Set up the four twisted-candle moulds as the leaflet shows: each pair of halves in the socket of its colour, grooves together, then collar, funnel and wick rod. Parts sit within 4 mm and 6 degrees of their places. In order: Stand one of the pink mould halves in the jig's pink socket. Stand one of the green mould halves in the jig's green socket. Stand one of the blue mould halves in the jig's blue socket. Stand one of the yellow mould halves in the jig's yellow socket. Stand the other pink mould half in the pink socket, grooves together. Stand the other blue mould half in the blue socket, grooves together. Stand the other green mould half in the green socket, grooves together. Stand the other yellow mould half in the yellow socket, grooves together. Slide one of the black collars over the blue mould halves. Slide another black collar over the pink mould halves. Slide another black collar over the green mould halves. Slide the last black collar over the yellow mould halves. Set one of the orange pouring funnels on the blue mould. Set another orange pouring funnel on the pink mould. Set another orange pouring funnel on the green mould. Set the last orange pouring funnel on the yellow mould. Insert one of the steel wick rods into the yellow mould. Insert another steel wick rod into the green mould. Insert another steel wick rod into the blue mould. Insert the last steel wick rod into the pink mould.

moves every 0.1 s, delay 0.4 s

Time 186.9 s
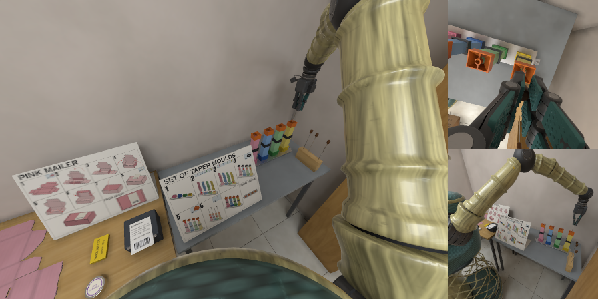C542 R609598445500600501589499545009e568493340

R499506499e496503503
R499501499e498500501
hold
hold
R500500500500500500513
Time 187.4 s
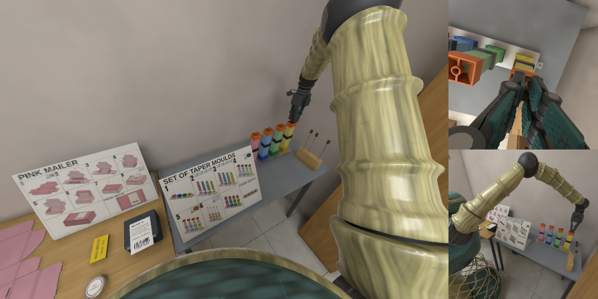C542 R609614444500600501589500546009e568500345

hold
hold
hold
hold
hold
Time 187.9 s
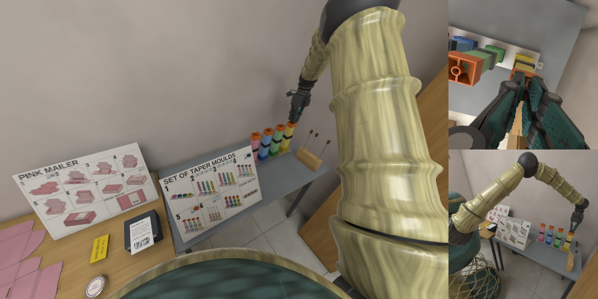C542 R609614444500600501589499546015e568500346

hold
R502488498
R506477495
R516475487
R528482478
R538497472499500500500
R543512469499500500507
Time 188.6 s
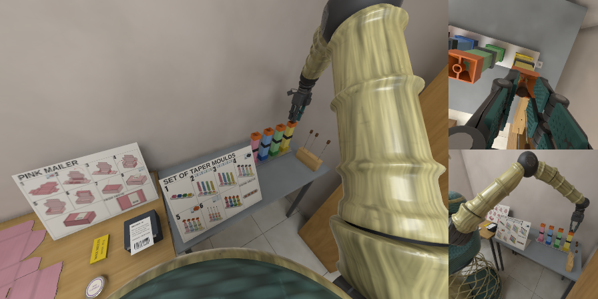C542 R610611444500600501589499546022e568499344

R536518474499500500500
R524516481
R511509490
hold
hold
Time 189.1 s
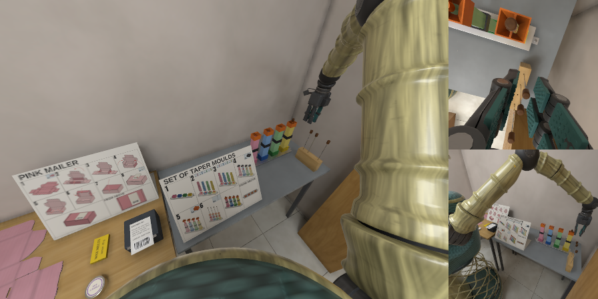C542 R628609431500600500589500545028e578492338

hold
R500500500
hold
hold
hold
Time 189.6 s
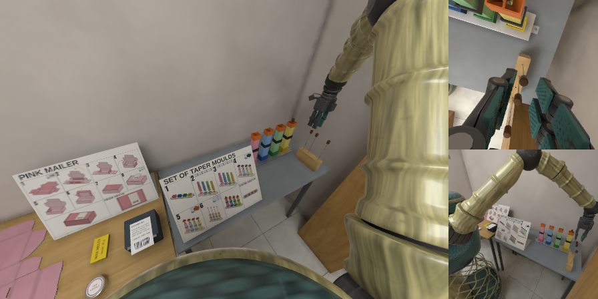C542 R632612427500600500589500546029e583492337

hold
hold
R499499500
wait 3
R499507500
R499515500
R500520501e499510508
R500519500
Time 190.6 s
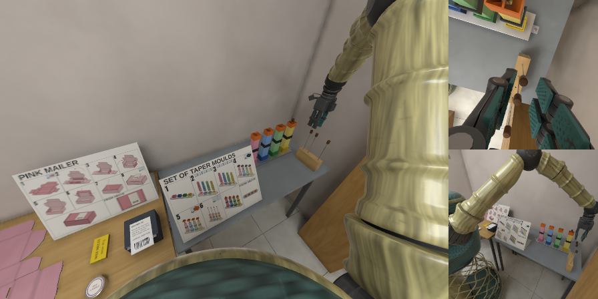C542 R632612427500600500589500546029e582492337

R499516499
R499511500
R500505500
hold
R499500499500500500479
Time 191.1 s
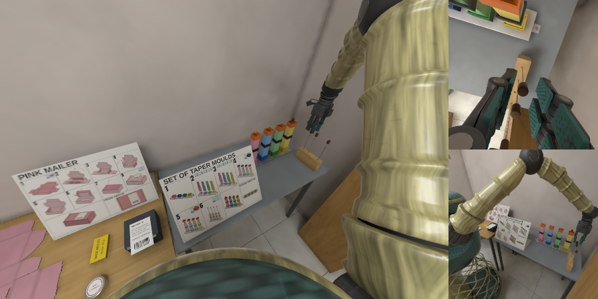C542 R632620427500600500589500545029e582496340

R499499499
hold
hold
hold
hold
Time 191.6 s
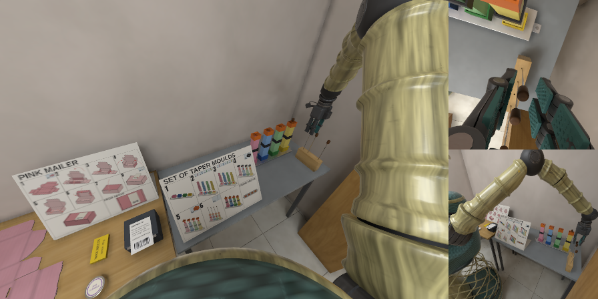C542 R632623427500600500589500545024e583497341

R499488500500500500497
R499475500
R499459499
R499448499
R494445500e488480484
R488447502
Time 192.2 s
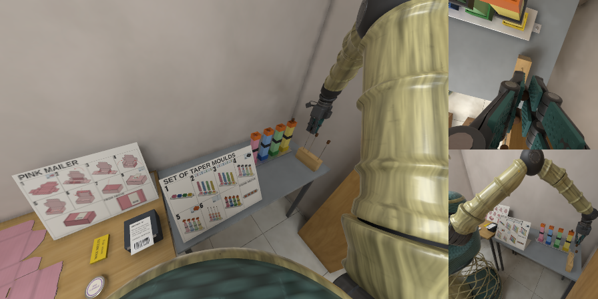C542 R632623427500600499589500545009e583497340

R479449505
R472451505
R467453505
R464454506e474487490
R461458506
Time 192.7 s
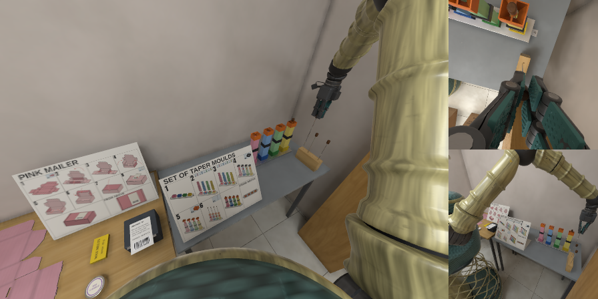C542 R630595428500600500589500546009e578486332

R458462506
R454470506
R453480506
R460492506
R471500505
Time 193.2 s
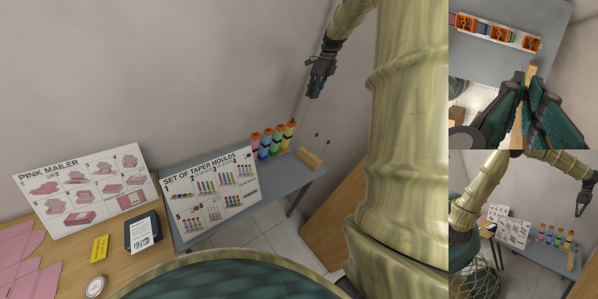C542 R612570431500600500589500545009e565478325

R486502502
hold
hold
hold
R499504500e496501501
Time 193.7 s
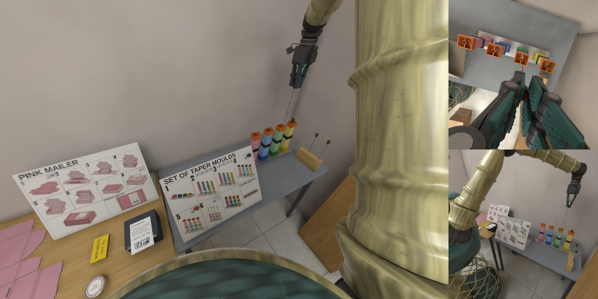C542 R590561434501600500589500545009e554476323

R500509499e496502502
R500511499
R500512499501500500500
R500516499
R499523500501499500500
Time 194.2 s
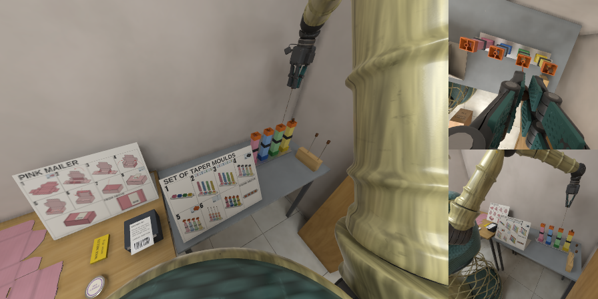C542 R589562434500600500589500545009e552476323

R499534500
R500542500
R500546500e499512513
R500546500e498514515
R499546500
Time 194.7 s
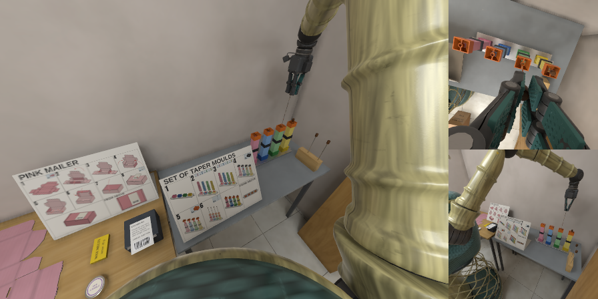C542 R589571434500600501589499546009e553477325

R500545500
R500542499
R499537499
R499526499
R500516499
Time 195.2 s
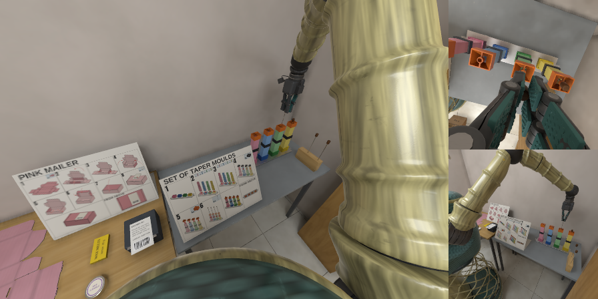C542 R589596434500600501589499546009e553484332

R500506500
hold
hold
hold
R500500499500500500513
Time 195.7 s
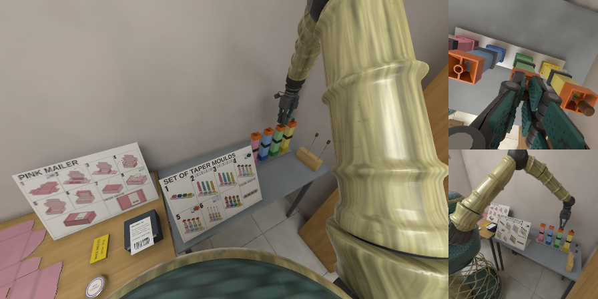C542 R589613434500600501589499546009e555490338

hold
hold
hold
R499499500
hold
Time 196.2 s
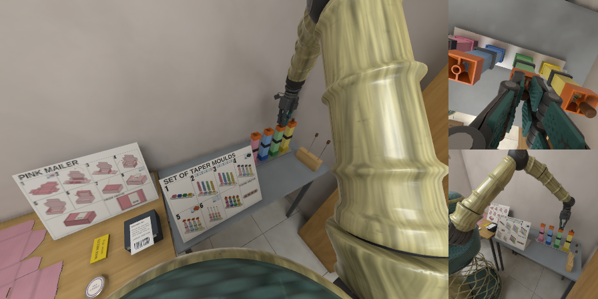C542 R589614434500600501589499546010e555491338

hold
hold
R502492499
R507485498e499494494
R519482494
R532483489
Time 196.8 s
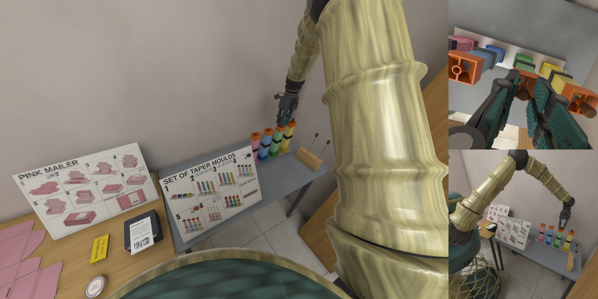C542 R589614434500600501589499546022e555491338

R543488486
R550493484
R551501484
R550509484499500499507e528504501
R549514485e527508503
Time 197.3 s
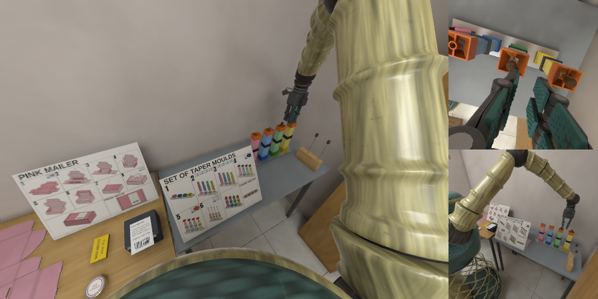C542 R600606431500600501589499546022e559487335

R544516486499500500500e528508503
R536511488
R525505492
R512501495
R503499498
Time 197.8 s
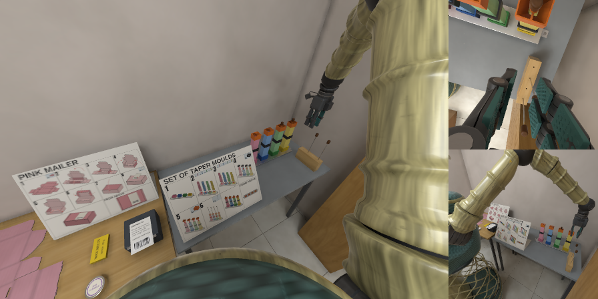C542 R627610422500600500589500546029e576487333

hold
hold
R499507501
R499515501
R499519501
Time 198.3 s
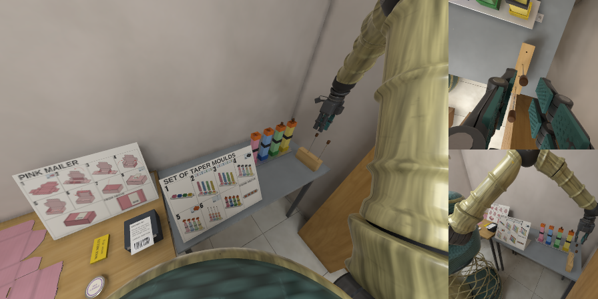C542 R637612419500600500589500546029e584489333

R500519500500501500500
R500516499
R499511499
R498505500
R499501500
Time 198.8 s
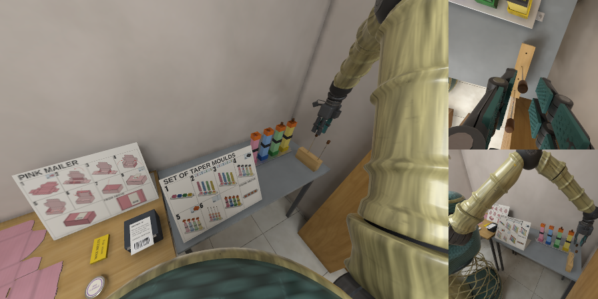C542 R636619419500600499589500546029e585491335

hold
R499499499500500500479
R499499500
hold
hold
hold
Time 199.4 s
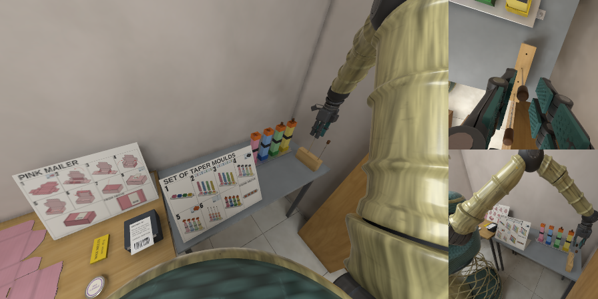C542 R636623419500600499589500545029e586494337

R499499500500500500497
hold
hold
R500486500
R500471500
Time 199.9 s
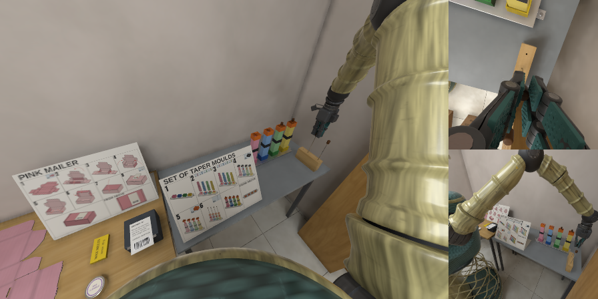C542 R636623419500600499589500545009e586494337

R499457499e490482486
R497451499
R490455500
R481463501
R469463503
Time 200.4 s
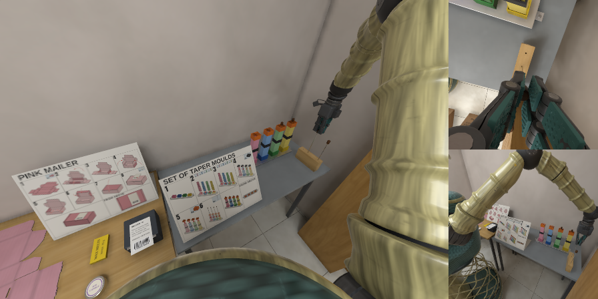C542 R636615420500600499589500545009e585491335

R458459504
R453458503e464483486
R452458503e464485486
R452460504e467487485
R452462504500500500500e469489485
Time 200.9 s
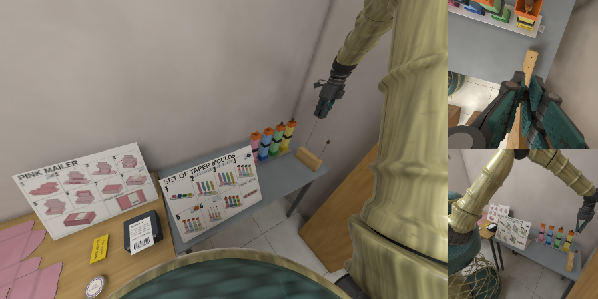C542 R626592420500600500589500545009e576481327

R449464504e469491486
R446467503e468492487
R443476502e468495489
R443486502e469498491
R454495502e475500495
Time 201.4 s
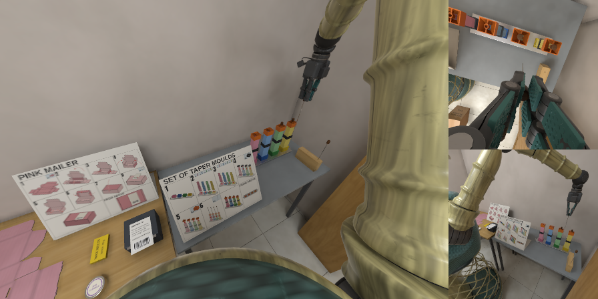C542 R599570423501600500589499545009e557472319

R467500501e482501497
R483502500
R495501500
hold
hold
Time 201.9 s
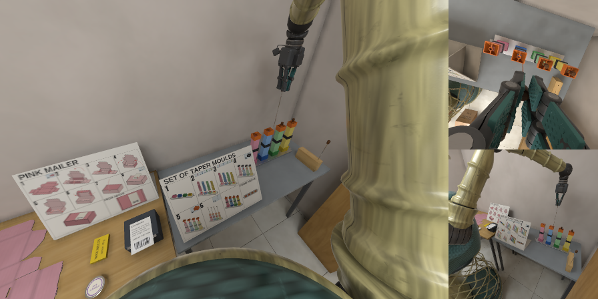C542 R572561424501600500589499545009e540470313

R500504500
R500509500
R500511500
R500512500
R500517499501500500500
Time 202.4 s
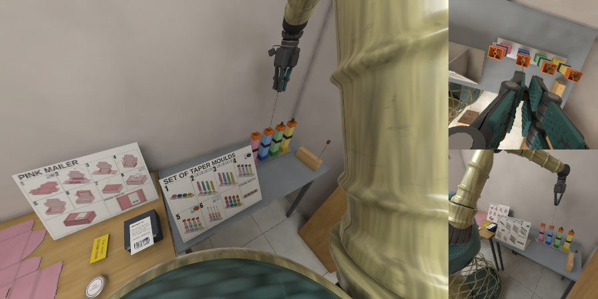C542 R569561424501600500589500545009e537470312

R500523499
R500533500501500500500
R500543500e499510514
R500546500e498512516
R499546500e500513517
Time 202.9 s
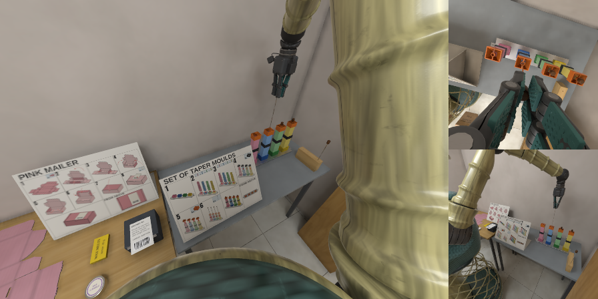C542 R569569424500600501589499545009e538471314

R499546500e502514517
R500546500e502515518
R500542500e502514517
R500537499e502513515
R500526499e502510511
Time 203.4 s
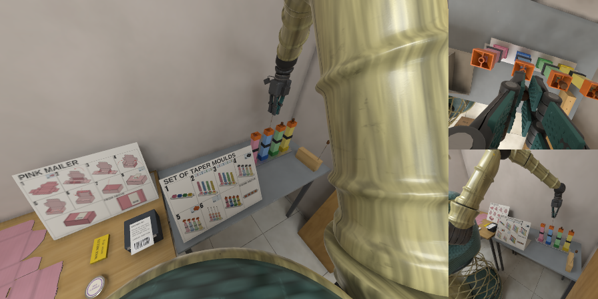C542 R569593424500600501589499545009e538477321

R499516499e501506507
R499507500e501502503
Re500501501
hold
hold
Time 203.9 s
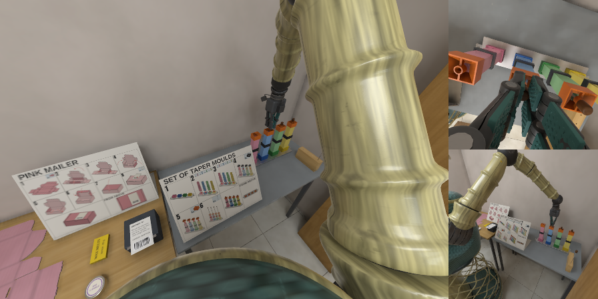C542 R569613424500600501589499545009e539484330

hold
hold
hold
R501500500
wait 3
R499500499500500500513
hold
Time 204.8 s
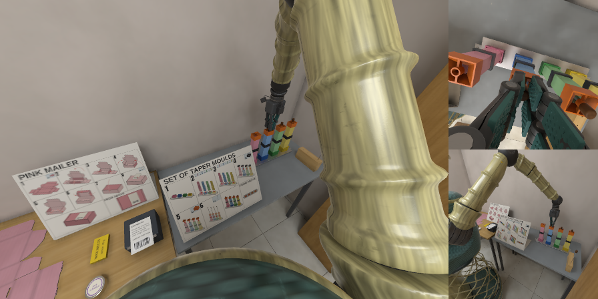C542 R569614424500600501589499545009e539485331

hold
R500500500
hold
hold
R503493499
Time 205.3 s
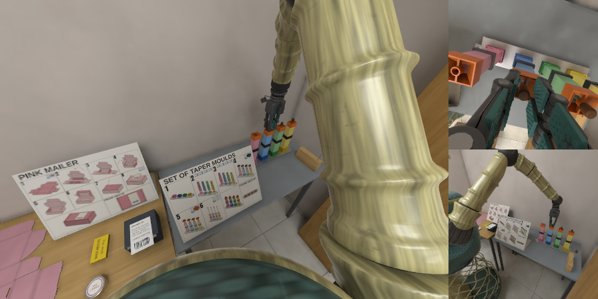C542 R569614424500600501589499545022e539485331

R508486498
R521483494
R535486490e520490493
R547489487e526491494
R553492485e531492495
R554494485e532494496
R554497485499500500507e533496497
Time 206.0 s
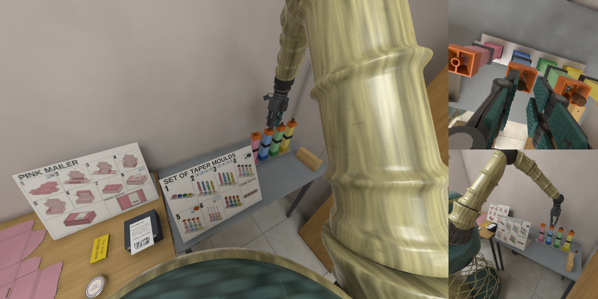C542 R572610423500600501589499546022e542483329

R555500485e534499498
R555503485e533500499
R554506485
R553508485
R552510485
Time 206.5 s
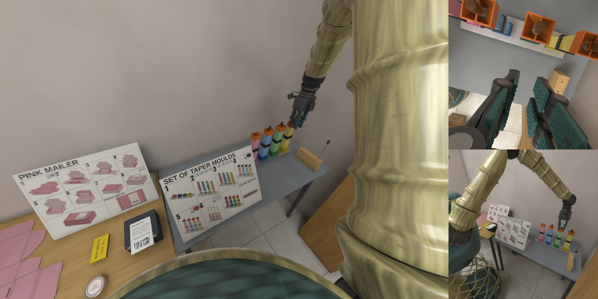C542 R602606415500600501589500546022e559478326

R549511486
R539509489499500499500e523508502
R527506492e514507503
R513502496500500499500e506503501
hold
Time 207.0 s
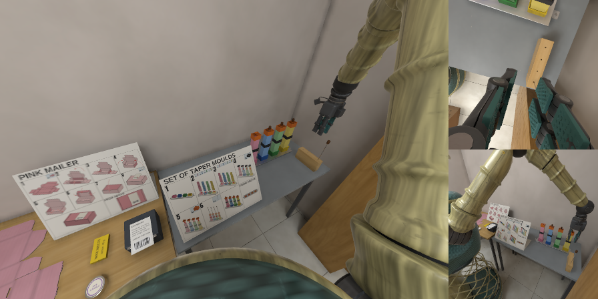C542 R632609407499600500589500546029e580480325

hold
hold
hold
hold
R499507500
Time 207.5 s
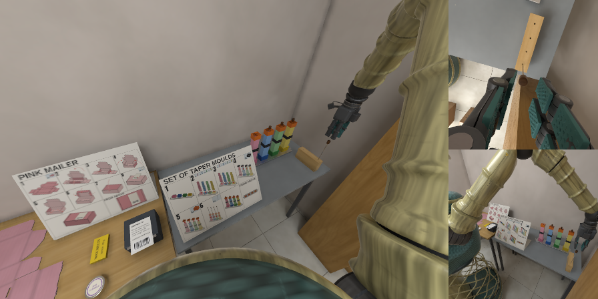C542 R645612403500600499589500546029e588482326

R499515501
R500520501
R500520500
R500516500
R499510499
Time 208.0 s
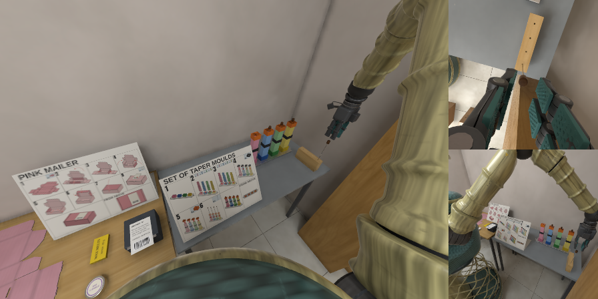C542 R645613403500600500589500546029e588483326

R499505499
hold
hold
R499499500500500500479
hold
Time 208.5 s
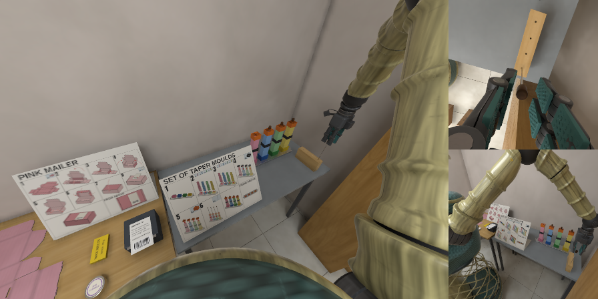C542 R645623403500600499589500546029e590487330

hold
R499500500
hold
R500500500500500500497
hold
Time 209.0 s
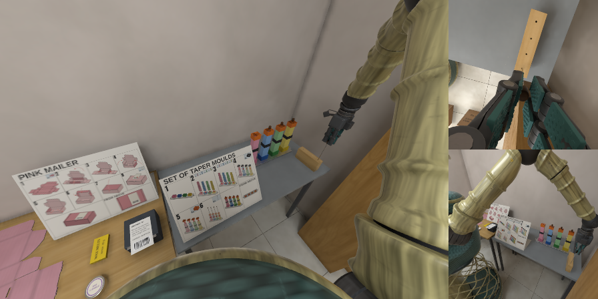C542 R645623403500600499589500546009e590487330

hold
R499487500
R499472500
R499458499e489482485
R498451499e487480482
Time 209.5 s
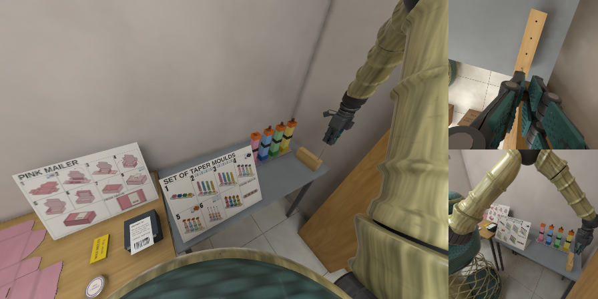C542 R645623404500600499589500546009e590487330

R491457501500498500500e486482484
R481467502500497500500e483485487
R467470504500494500500e477484486
R455468505500490500500e473483484
R448465505500488500500
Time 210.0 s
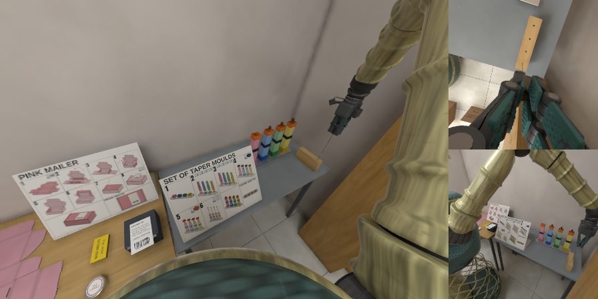C542 R644605404500600500589500546009e586480324

R447467505500487500500
R447468506499486500500
R447469507499485501500e476488484
R446470507500484501500e478489484
R445470506500484500500e480490484
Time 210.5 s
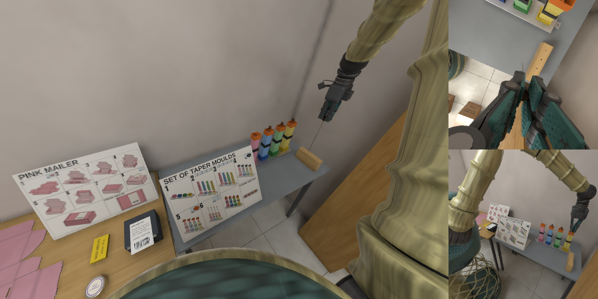C542 R623587406501600500580499560009e574471315

R445471506500484500500e481492486
R445474506500484501500e481493488
R443478506500485501500
R441482506500486501500
R441488505500488501500
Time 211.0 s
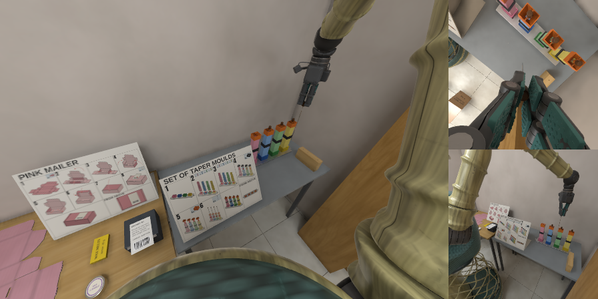C542 R593571410501600500559499581009e560464306

R443494505500490501500e478502498
R453500504500493500500
R466503502500496500500
R483502501500498501500
hold
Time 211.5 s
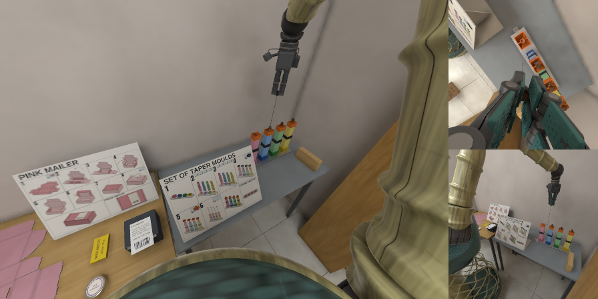C542 R564561412501600500538500593009e549462301

R501500500
hold
hold
R500504499
R501509499
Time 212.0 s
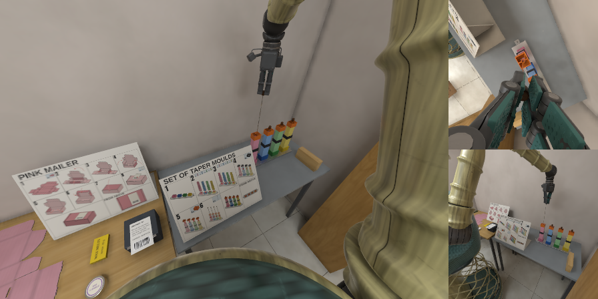C542 R549562414501600500531500595009e542463301

R501511500
R500512500
R500517499501500501500
R500523499
R500533500e497507512
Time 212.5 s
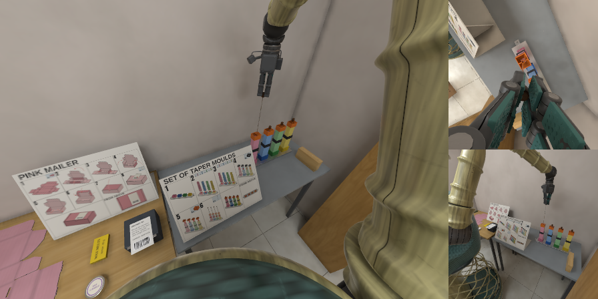C542 R549564413500600500531500595009e542463301

R499543501e495510517
R499547501e498511519
R500546499e500512519
R500545499e500513520
R499545499e500515521
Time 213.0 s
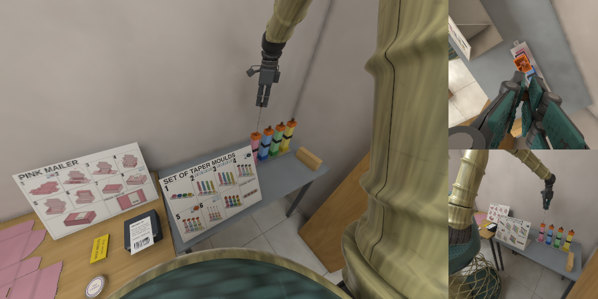C542 R549578413499600501531499595009e543465305

R499543500e500515520
R500537500
R500526499
R500516499
R500507500
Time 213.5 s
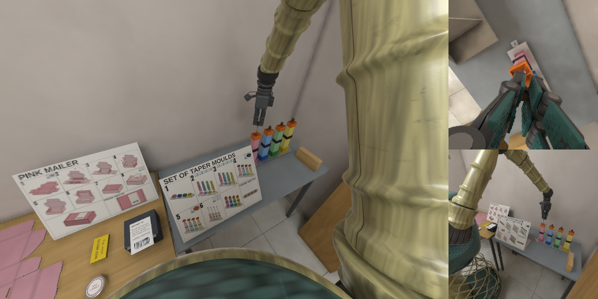C542 R549604413499600501531500595009e542472316

hold
hold
R500500499500500500513
hold
hold
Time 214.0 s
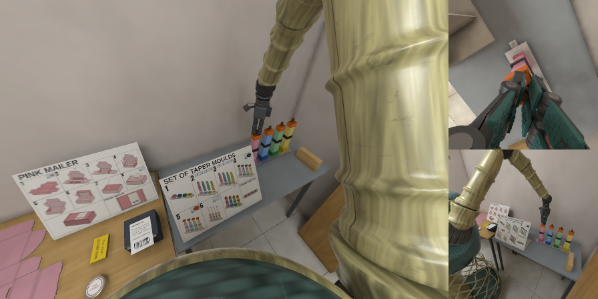C542 R549614413499600501531499595009e543477323

hold
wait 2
R500491499500500500540
R500481495500500500540
R501471485500500500540
R501465476500500500540e497477468
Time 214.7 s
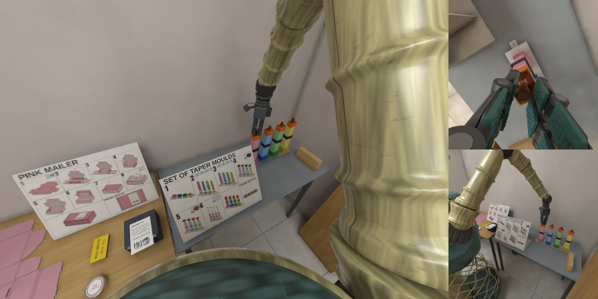C542 R549614413499600501531499595022e543477322

R501461471500500500540
R501462469500500500536
R501471475
R501481482
R500491491
